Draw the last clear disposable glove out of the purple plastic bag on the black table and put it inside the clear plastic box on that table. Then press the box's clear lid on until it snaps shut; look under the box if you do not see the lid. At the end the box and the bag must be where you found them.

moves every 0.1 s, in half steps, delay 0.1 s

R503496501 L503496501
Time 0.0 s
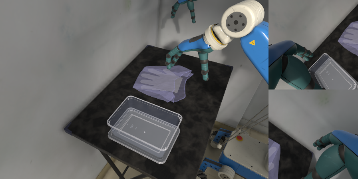C542 R562604501500600500420500560096t515488623i521606624m504606625e650538532 L541595379500600500580500440096t515512623i521394624m504394625e610590316

B500503501
B500511503
B501523506
R498498492 B501534509
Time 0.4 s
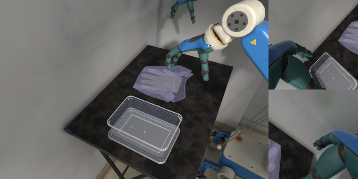C542 R560604499500600499420500560096t515488623i521606624m504606625e649538530 L540594377500600499580500440096t515512623i521394624m504394625e609590314

B501544512
B501551514
B501558516
B500562518
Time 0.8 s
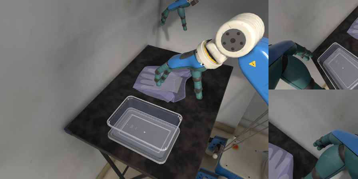C542 R541604473500600500417500556096t515488623i521606624m504606625e628538508 L527595351500600500583500444096t515512623i521394624m504394625e599591291

B500564518
B501565518
L506496501 B501564518
B501560517
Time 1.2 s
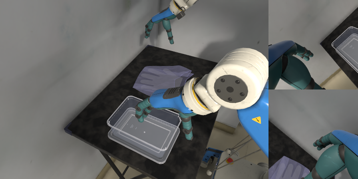C542 R523604445500600500415500552096t515488623i521606624m504606625e611538489 L515595322500600500586500448096t515512623i521394624m504394625e591590270

B501555515
B501549514
B501539511
B501529508
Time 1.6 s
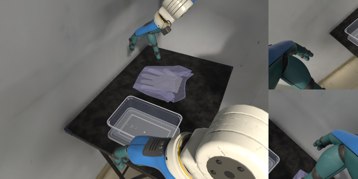C542 R508604418501600501412500548096t515488623i521606624m504606625e593538466 L505596295500600501588500452096t515512623i521394624m504394625e584590246

B500519505
hold
hold
hold
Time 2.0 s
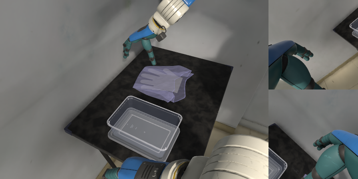C542 R504604412500600500412500547096t515488623i521606624m504606625e588538458 L503595289500600500588500453096t515512623i521394624m504394625e581590238

hold
hold
hold
R518508510500484500500t500505501i500495501m500494500 L499512536504504502500t500496501i500505501m500505500
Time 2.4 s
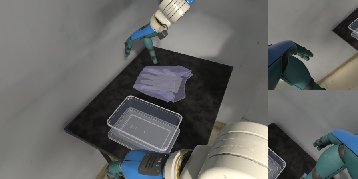C542 R505604413500600500412500547096t515488623i521606624m504606625e588538458 L503594290500600500588500453096t515512623i521394624m504394625e581590238

R539520532500470500500t500512501i500488501m500488500 L503522585505510504500
R552528550500462500500t500512501i500486501m500488500 L507524618504512507500t500496501i500507501m500505500
R552528555498460501500t500512500i500489500m500488500 L507522622504512507500t500494500i500505500m500505500
R553528552498460501500t500512500i500489500m500488500 L507524618506512506500t500494500i500505500m500505500
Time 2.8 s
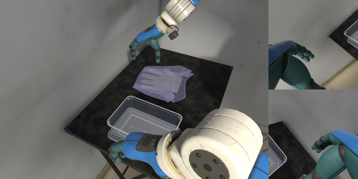C542 R511608419500600501404500528078t515500624i521592626m504594625e595540466 L503599306497600503585504448092t515507624i521402626m504399625e576591240

R552526546500460500500t500512500i500489500m500488500e561506545 L505526612506512506500t500495500i500504500m500505500
R549526541500460500500t500512500i500489500m500488500e558498537 L503526608506512506500t500495500i500504500m500505500
R547526542500462500500t500505500i500494500m500493500e559500534 L502528609506512506500t500494500i500504500m500505500
R548528543500462500500t500509499i500495499m500497499 L503528611509512506500i500504500m500505500
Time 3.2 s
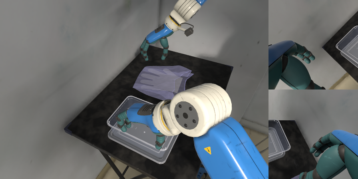C542 R521614428500600500400500500050t515514625i521579626m504579625e608541476 L503605329494600506580508441078t515500624i521407626m504406625e566593246

R549526545500462500500t500502500i500496500m500496500 L504526613507512507500t500495500i500504500m500505500
R550526547500460500500t500503500 L505526615506512506500t500495500i500504500m500505500e451542573
R552526546499460498500t501509499i500493499m500496500 L504526613506512506500t500495500i500504500m500505500
R550528547499460498500t502525494i499484496m500492498 L504526613506512506500t500495500i500504500m500505500
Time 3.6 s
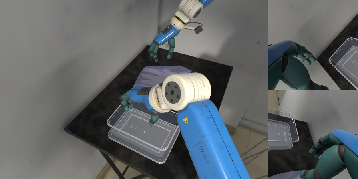C542 R530620437500600501404500474041t515519624i521574626m504575625e620541482 L502611352491599510575514435066t515494624i521412625m504412625e555599258

R549526545500460500500t500499500i500501500m500499500 L503526611506512506500t500495500i500505500m500505500
R549526545500460500500m500502501 L504526613506512506500t500495500i500505500m500505500
R548526543500460500500m500504501 L504528613507512507500t500496500i500505500m500505500
R550528542500460500500 L504526610507512507500t500496500i500505500m500505500
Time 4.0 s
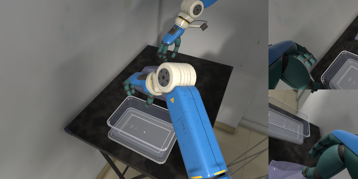C542 R539626447500600500414500449035t516523624i521572625m504573625e629543486 L502617375488598515569519430054t515488624i521418625m504418625e547606275

R551528544500458500500 L504526610506512506500t500496500i500505500m500505500
R551528544500458500500 L503526611506512506500t500496500i500505500m500505500
R548528543500460500500 L503528611508512505500t500496500i500505500m500505500
R548528543500460500500 L503528611509512506500t500496500i500505500m500505500
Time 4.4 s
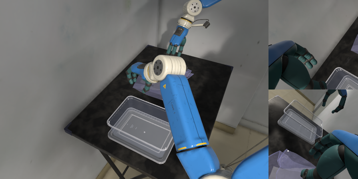C542 R549632456500600500432500427039t515520624i521573625m504574625e637551488 L502623398486597519562524425044t515483624i521424626m504425625e544611292

R548526543500460500500e510522501 L502528609507510507500t500496500i500506500m500505500
R549526541501460502500 L501526608506510506500t500496500i500505500m500505500
R546524540501462502500 L501526608505510504500t500496500i500506500m500505500
R532516525500474500500 L501528608505506504500t500496500i500506500m500505500
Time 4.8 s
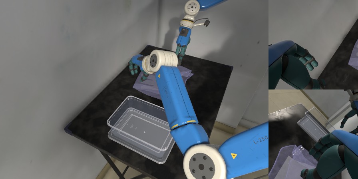C542 R558638465499600500454499411039t515520624i521573625m504574625e641556488 L502629420484596524555529422032t515479624i521431626m504431625e543612309

L502528609t500496500i500506500m500505500
L501526608503502501500t500496500i500506500m500505500
L501526608t500495500i500506500m500505500e502464602
L501526608t500495500i500506500m500505500e499450602
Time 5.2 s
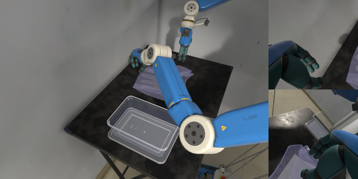C542 R561639467499600499462499408039t515520624i521573625m504574625e642558488 L502636446484595526552530420019t516473624i521440626m504438625e544608334

L499524602t499495500i500506500m500505500e510448604
L498514565t499495500i500506500m500505500e514466572
L499504524t500495500i500506500m500505500e507486531
Lt500495500m500505500
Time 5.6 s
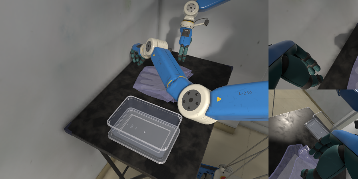C542 R561640468499600499461499408039t515520624i521573625m504574625e642558488 L502640461484595525552530420007t515467624i521446626m504444626e545601348

Lt500495500i500503499m500505500
Lt500495500
Lt500495500
Lt500494500
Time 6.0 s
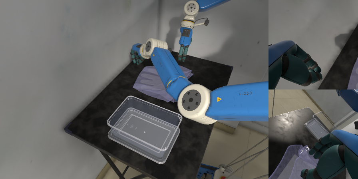C542 R561639467499600500461499408039t515520624i521573625m504574625e642558488 L502640460484595526552531421000t515462625i521450625m504449626e545601348

R502496499 L502496496t500496499i500503499m500502499
Lt502485494i499511496m500506497
L501494494t502481491i499514494m500507496
Lt501489496i499508497m500503499
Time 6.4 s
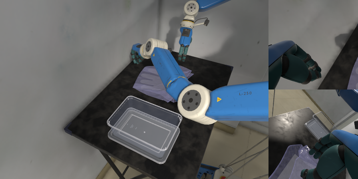C542 R561639467499600499461499408039t515520624i521573625m504574625e642558488 L502640460484595526552531421000t515458624i521450625m504452624e545602347

Lt500499499i499502499m500499500
hold
R501500497 L501500497i500502499
R501510497e496512500 L502512496e502512503
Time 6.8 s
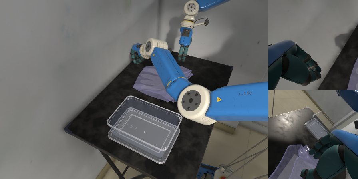C542 R561639467499600499461499408039t515520624i521573625m504574625e642558488 L502640460484595526552531421000t514459624i521450625m504451624e545602347

R502526496e496528500 L502526496e502528503
R501540497e497544499 L501542497e502540503
R501552497e494552499 L499550498e503544505
R501552497e494554499 L501552497e503544505
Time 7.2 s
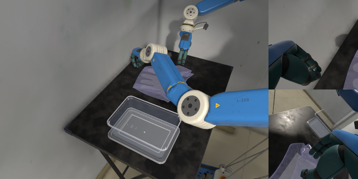C542 R561647467499600499461499408039t515520624i521573625m504574625e642566488 L502648460484595526552531421000t515459623i522450625m504451624e545609348

R501544497e497548499 L501544497e502542503
R501538497e497546499 L502538496e500542504
R501538497e497544499 L502536496e499542503
R501540497e497546499 L502540496e499542503
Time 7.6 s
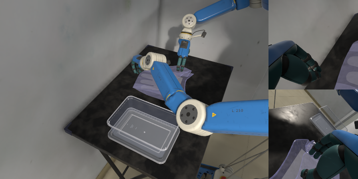C542 R561656467499600499461499408039t515520624i521573625m504574625e641573488 L502656460484595526552531421000t515459623i522450625m504451624e545616348

R501538497e497546499 L501540497e500540504
R501538497e497544499 L501538497e500540504
R501538497e497544499 L501536497e500540504
R501530497e500540500 L501530497e498538504
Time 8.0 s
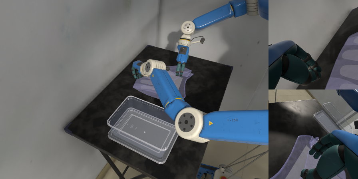C542 R561665467499600499461499408039t515520624i521573625m504574625e641583488 L502666460484595526552531421000t515459623i522450625m504451624e545627347

R501516497e500528500 L501516497e497526502
hold
hold
hold
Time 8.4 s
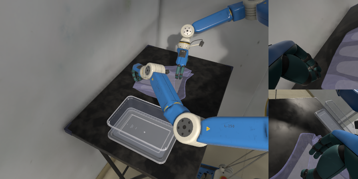C542 R561668467499600499461499408039t515520624i521573625m504574625e642586488 L502668460484595526552531421000t515459623i522450625m504451624e545630347

hold
hold
R503518501502502499500 L499514503489500493500
R504536502 L500526507478500488500i499503499
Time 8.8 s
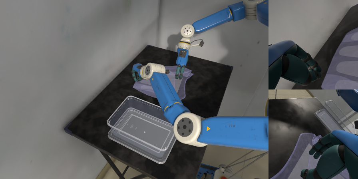C542 R561669467500600500461500408039t515520624i521573625m504574625e642587488 L502669460485596524553528420000t515459623i522450625m504451624e545629349

R504540502 L501530509477502489500
R501532502 L501530506483502492500
R500526500 L501528502491500494500
R501524497502500499500 L502524496
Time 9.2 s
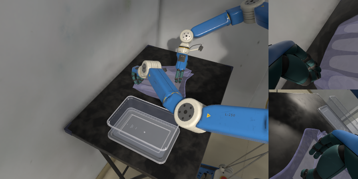C542 R561677468500600500461500408039t515520624i521573625m504574625e640591488 L502676462492599512554514417000t514459624i521450625m504451624e547623357

R502522496 L501524494500500500500
R501520497 L501524494t502484494i498512495m500506498
R502516499 L501518497t504472487i497521490m501510496
Ri500502500 L499518498t506465481i497525486m501512493
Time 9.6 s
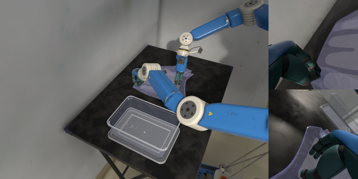C542 R561679468499600501460500408039t515519624i521572625m504573625e639593487 L503679461492599512554515417000t513456623i520451625m504453624e548623359

Ri500502501 Lm501511494
Ri500503501 Lt506468482
Rt500501501m500502501 Li496523487
Rt500502501
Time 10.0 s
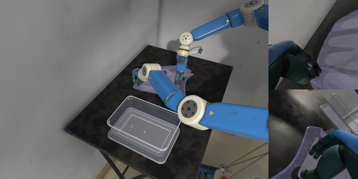C542 R561679468500600500461500408039t515519624i521572625m504573625e639594487 L502679462492599512553515417000t513454622i522452625m504454624e548623359

Ri501504501
Rm500502501
Rt500501500
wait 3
Ri500504501
hold
R502516499t499501499i500505500
R508512498 L498512497
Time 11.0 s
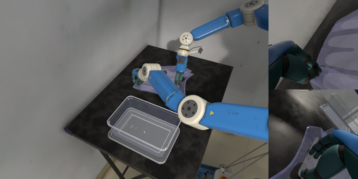C542 R561679468500600501460500408039t515520625i521573626m504574625e639594487 L502679462492599512553515417000t513454622i522453625m503454624e548623359

R517506497 L498510497
R532504494m500502501
R544502492t500499501e531486504
R550502490e531482504
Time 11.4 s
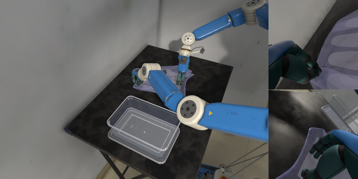C542 R566679467500600500460500408041t515521624i521577625m504575625e644592488 L502679462492599512554515417000t513454622i522453624m503454624e548623359

R550502490t501503500i500498500m500499500
R550504490t501509498i500494499m500496499
R550504490t501511498i500492499m500495499
R550502490t501506499i500495499
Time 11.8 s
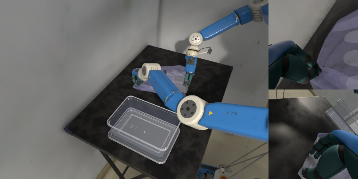C542 R574679466500600501460500408033t515526623i521574625m504573625e650589489 L502679462492599512554515417000t513454622i522453624m503454624e548623359

R547502492t500501500i500498500
R532500494t500498501
Rt500497501i500501501
Rm500500501
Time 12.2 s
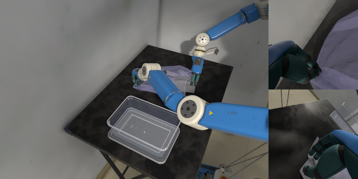C542 R582679465500600501461500408028t515528624i521570625m504570624e657586489 L502679462492599512554515417000t513454622i522453624m503454624e548623359

Rm500499501
hold
hold
hold
hold
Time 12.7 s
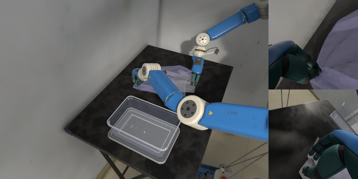C542 R582679464500600500461500408028t515527624i521571625m504569625e657586489 L502679462492599512554515417000t513454622i522453624m503454624e548623359

Rt500503500i500498500m500499500
Rt500508498i500495499m500497499
Rt501513496i500491498m500495498
R500502500t501513497i500491498m500495499
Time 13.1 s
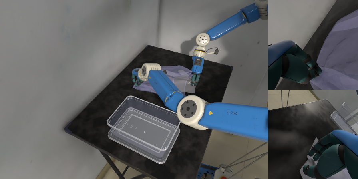C542 R582679464500600500461500408021t516532623i521567625m504567624e657586489 L502679462492599512554515417000t513454622i522453624m503454624e548623359

R507494496t501508498
R523476488t500505499i500496499m500497500
R537460484i500497500m500497500
R542450481t500503500m500497500
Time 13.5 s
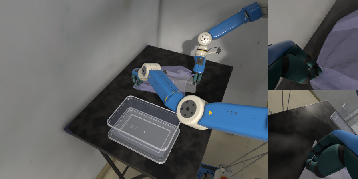C542 R586675463500600501461501408003t516543620i521559623m504562624e661583488 L502679462492599512554515417000t513454622i522453624m503454624e548623359

R536444482t500503500i500498500m500497500
R530434484t499493504i500502502m500498501
R521436489t499493504m500498501
R510460494t499496503i500501502m500497501
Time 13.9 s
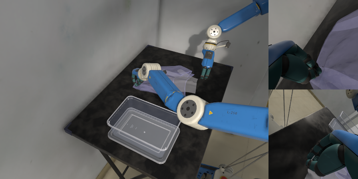C542 R593665460500600501461501408004t516541622i521559624m504559624e668576487 L502679462492599512554515417000t513454622i522453624m503454624e548623359

Rt500501501i500497501m500496501
R499498498t500504500i500496500m500496500 Li496523487
Rt500504500i500494500m500495500
Rt500504500i500494500m500495500 L499498498500500500500
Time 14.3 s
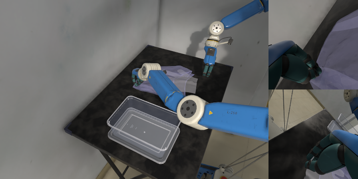C542 R593662460500600501461501408000t515541624i521556626m504554625e670573486 L502679462492599512554515417000t513454622i522453624m503454624e548623359

Ri500494500
Rt500505498i500496498m500498499
Rt501512496i499492496m500497498
Rt501516494i499490495m501495497
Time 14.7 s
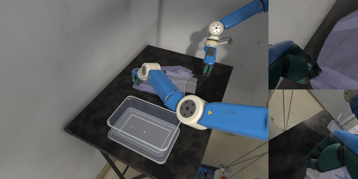C542 R593662460500600500461501408000t515543624i521553625m504550625e670573486 L502679462492599512553514417000t513453622i522453625m503454624e548623359

hold
Rt501506498i500495498m500499499
Rt500502499i500498499m499500500
Rt500502499
Rt500502499m500499500
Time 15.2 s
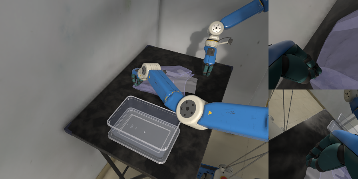C542 R593662460500600500461501408000t515544624i521553625m504550624e670573486 L502679462492599512553515417000t513453622i522453625m503454624e548623359

hold
Rm501499500
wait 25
R489504502t500501499i500499500m500500499
R479512504t500491501i500508501m500509501
R473516505t500477501i501521501m500523502
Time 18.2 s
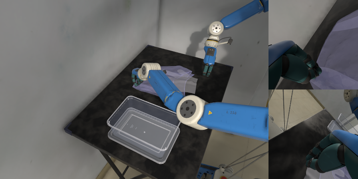C542 R593662460500600500461501408000t515543624i521554625m504550625e670573486 L502679462492599512553515417000t513453622i522453625m503454624e548623359

R473516505500498500500t500470500i500524500m500523500
R475516506i500520499
R474516504t500488499i499510499m500512499
R475514506t500496500
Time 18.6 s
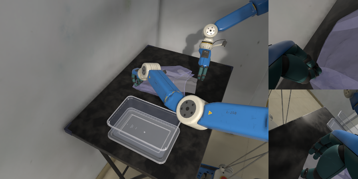C542 R587666462501600500462500408048t515515624i522579626m504574625e663579488 L502679462492599512553515417000t513453622i522453625m503454624e548623359

R474514507
R473516505501498502500
R474516504
R479518504
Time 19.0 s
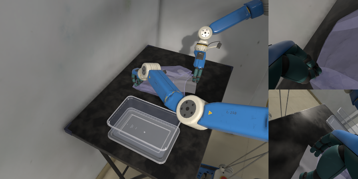C542 R581670463500600500462500407054t515512624i521581625m504581625e658583489 L502679462492599512553515417000t513453622i522453625m503454624e548623359

R485520502
R493524500
R497526499
R501526497
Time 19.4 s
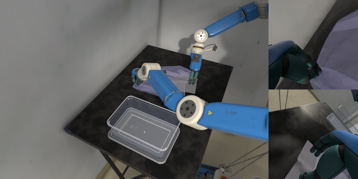C542 R579674464500600500462500407054t515512624i521581625m504581625e656586489 L502679462492599512553515417000t513453622i522453625m503454624e548623359

R501526497
R502516499
hold
Rt500501500
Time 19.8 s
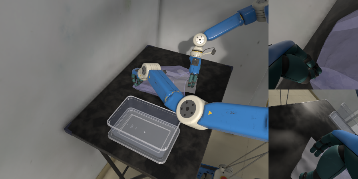C542 R579679464500600500462500407054t515512624i521581625m504581625e655589489 L502679462492599512554515417000t513453622i522453625m503454624e548623359

Ri500499500
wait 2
Rt501501500
hold
Rt500505500i500495500m500496500
hold
Rt500505500i500495500m500496500
Rt500504500i500495500m500496500
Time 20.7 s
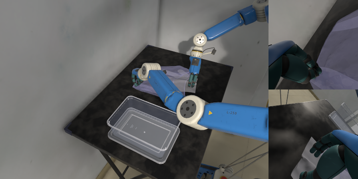C542 R578679464500600500462500407048t515515624i521578625m504578625e655589489 L502679462492599512553515417000t513453622i522453625m503454624e548623359

Rt500504500i500495500m500496500
Rt500504500i500495500m500496500
Rt500504500i500495500m500496500
Rt500504500i500495500m500496500
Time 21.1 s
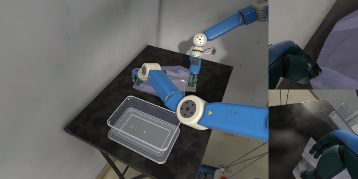C542 R578679464500600500462500407041t515519624i521575625m504574625e655589489 L502679462492599512553515417000t513453622i522453625m503454624e548623359

Rt500504500i500495500m500496500
Rt500499500i500495500m500496500
Ri500495500m500496500
Ri500494500m500496500
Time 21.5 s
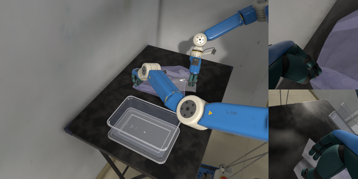C542 R578679464500600500462500407033t515522624i521571626m504569625e655589489 L502679462492599512553515417000t513453622i522453625m503454624e548623359

Ri500494500m500496500
Ri500494499m500496500
Ri500494499m500496500
Ri500494500m500496500
